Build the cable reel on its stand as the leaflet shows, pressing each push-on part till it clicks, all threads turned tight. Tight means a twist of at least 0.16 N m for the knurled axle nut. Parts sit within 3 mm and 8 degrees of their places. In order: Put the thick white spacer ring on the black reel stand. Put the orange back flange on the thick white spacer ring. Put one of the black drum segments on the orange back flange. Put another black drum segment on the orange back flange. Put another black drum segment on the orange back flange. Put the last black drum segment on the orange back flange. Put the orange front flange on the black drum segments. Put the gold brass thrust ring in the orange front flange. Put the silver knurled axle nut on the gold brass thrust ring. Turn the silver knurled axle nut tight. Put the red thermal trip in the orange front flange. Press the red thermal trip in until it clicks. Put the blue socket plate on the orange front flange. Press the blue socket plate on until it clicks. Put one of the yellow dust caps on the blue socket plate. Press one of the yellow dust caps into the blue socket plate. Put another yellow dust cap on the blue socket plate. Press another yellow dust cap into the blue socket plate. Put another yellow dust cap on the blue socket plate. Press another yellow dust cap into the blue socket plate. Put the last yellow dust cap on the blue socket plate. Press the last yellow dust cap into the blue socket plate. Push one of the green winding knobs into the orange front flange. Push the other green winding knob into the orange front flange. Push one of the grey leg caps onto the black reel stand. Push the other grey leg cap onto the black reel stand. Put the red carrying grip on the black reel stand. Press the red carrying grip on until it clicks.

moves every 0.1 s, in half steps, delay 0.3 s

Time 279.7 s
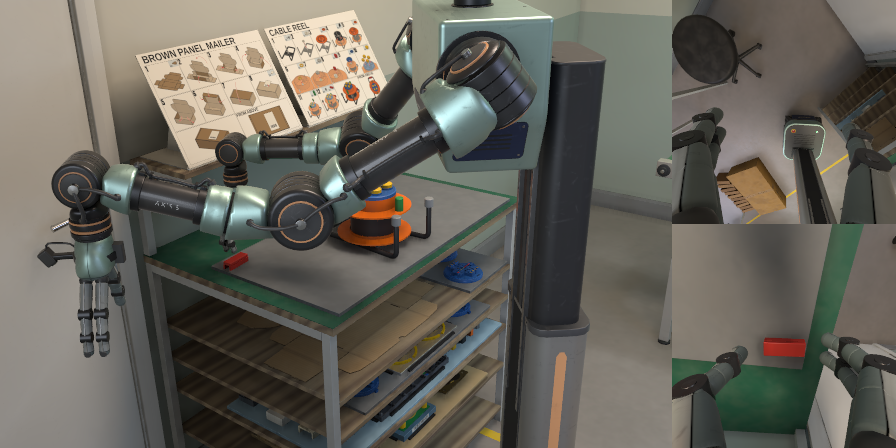C523 R432687675500600499449499414081t500450646i512548646m488548647e509616657 L406641501500600500497500600126t500575645i512426647m488426647e485598503

hold
hold
hold
R502524502502502500500
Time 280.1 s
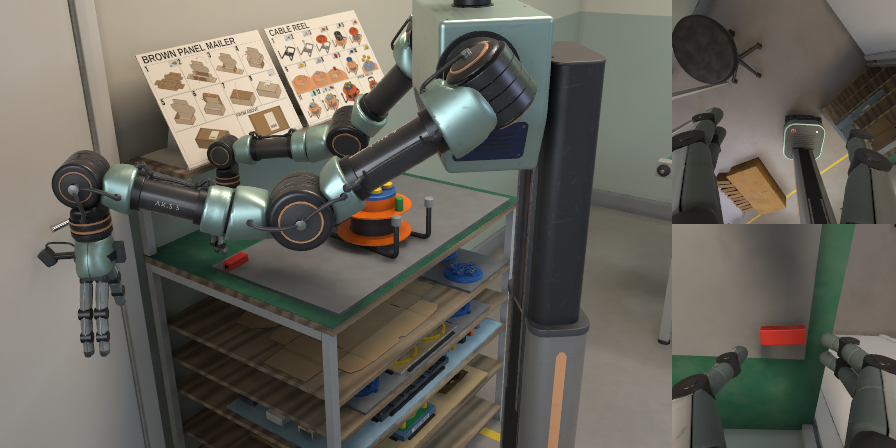C523 R429688677500600500445499416081t500450646i512548646m488548647e505614656 L406641501500600500497500600126t500575645i512426647m488426647e485598503

R502550502502506500500
R504554500
R504540498500502500500
R504522498
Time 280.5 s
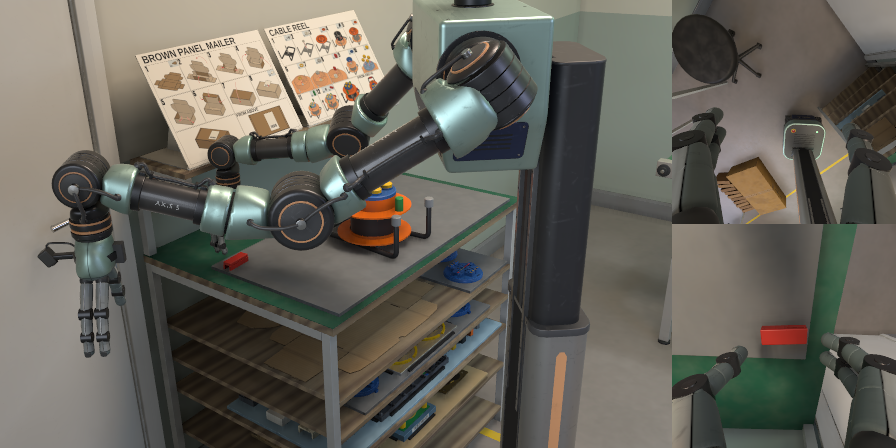C523 R429690677500600500445500416081t500450646i512548646m488548647e504614656 L406641501500600500497500600126t500575645i512426647m488426647e485598503

hold
hold
Rt500505500i500495500m500496500
Rt500513500i500487500m500488500
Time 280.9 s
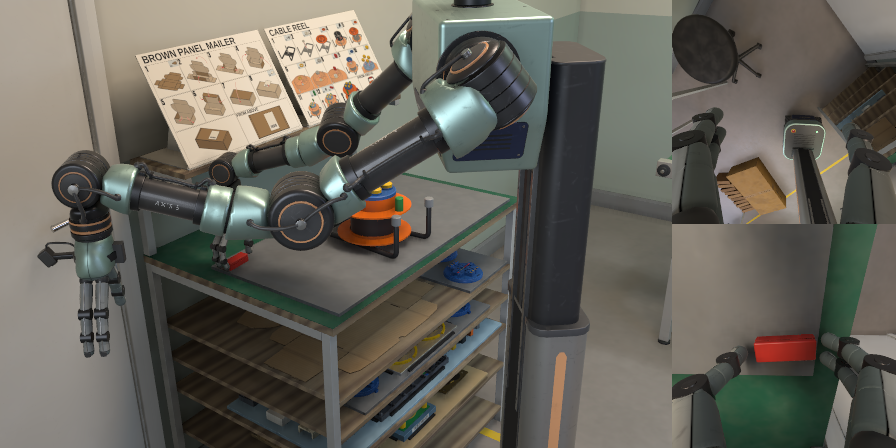C523 R429699677500600500443500418081t500450646i512548646m488548647e499611653 L406641501500600500497500600126t500575645i512426647m488426647e485598503

hold
Ri500495500m500490500
Rt500501500m500499500
Rt500509498i500494499m500495499
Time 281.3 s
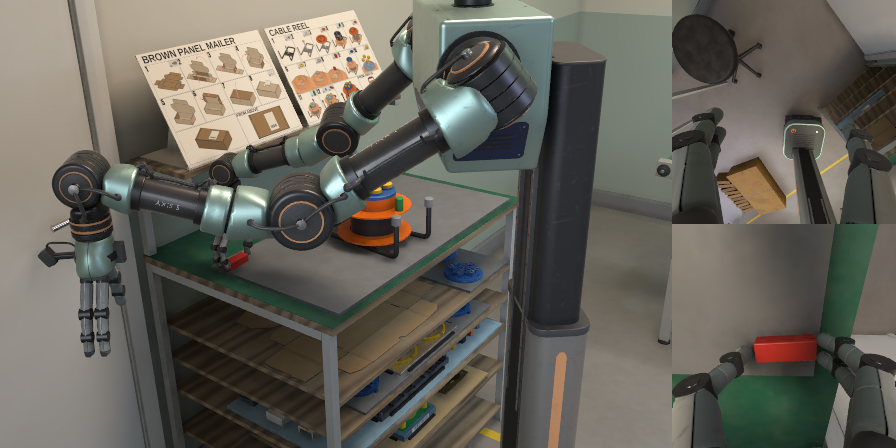C523 R429699677500600500443500418067t500458646i512541646m488542647e499611653 L406641501500600500497500600126t500575645i512426647m488426647e485598503

Rt500516497i500489499m500490499
Rt500518497i500487499m500487499
Rt500518497i500485498m500485498
hold
hold
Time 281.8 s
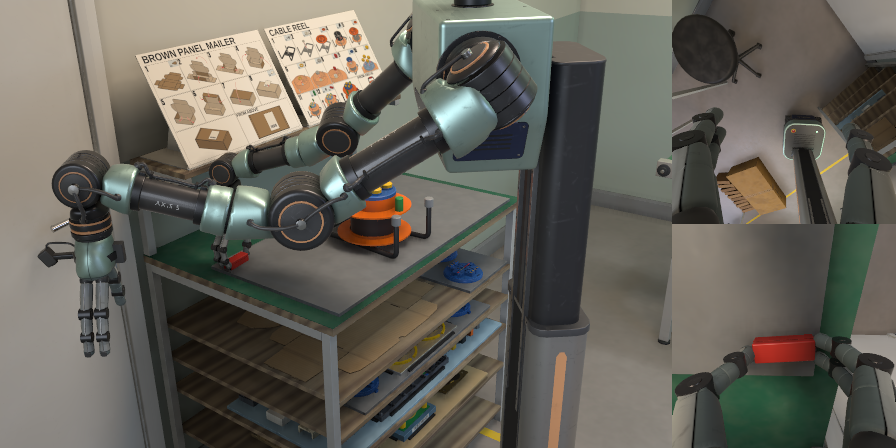C523 R429699677500600500443500418063t500460645i512540646m488540647e499611653 L406641501500600500497500600126t500575645i512426647m488426647e485598503

hold
hold
R504494498
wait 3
R512472506500516500500
R522444516500536500500
R538424528500564500500
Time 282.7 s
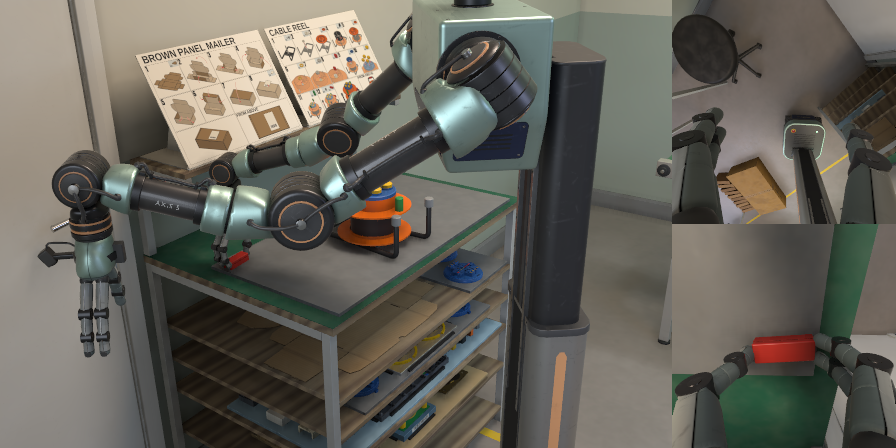C523 R429699677500600500443500418063t500460645i512540646m488540647e500611653 L406641501500600500497500600126t500575645i512426647m488426647e485598503

R550420537500586500500
R557428547500598500500
R561440551500600500500
R567458555498600500500
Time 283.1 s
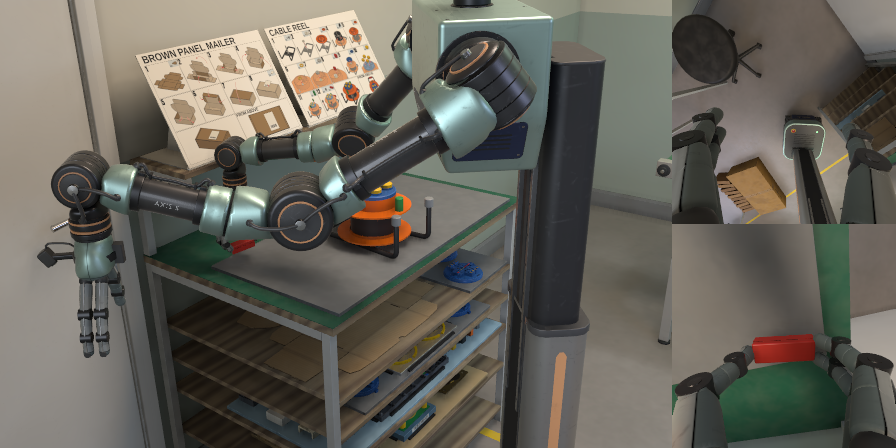C523 R434688681500600501420501441063t500460645i512540646m488540647e508615658 L406641501500600500497500600126t500575645i512426647m488426647e485598503

R571476559498598500500
R577488563500598500500
R581494567500600500500
R581496567500600502500
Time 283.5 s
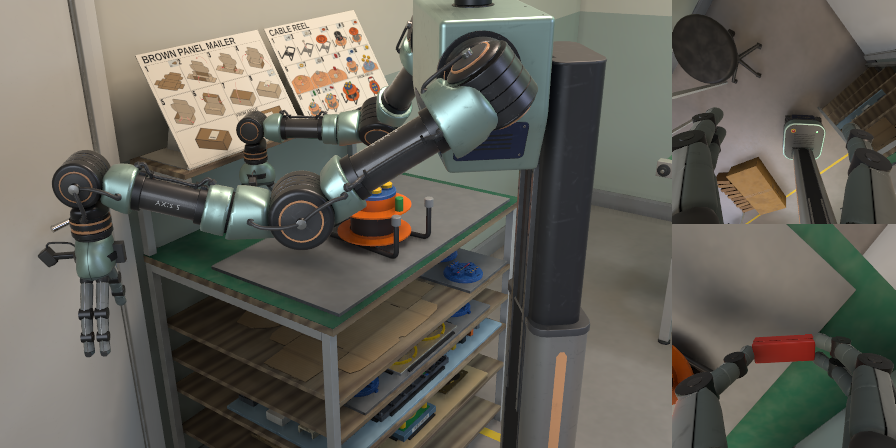C523 R447677693500600500400500508063t500460645i512540646m488540647e523613673 L406641501500600500497500600126t500575645i512426647m488426647e485598503

R583496569500600500500
R583496567500598500500
R581498567500600500500
R579504567500600500500
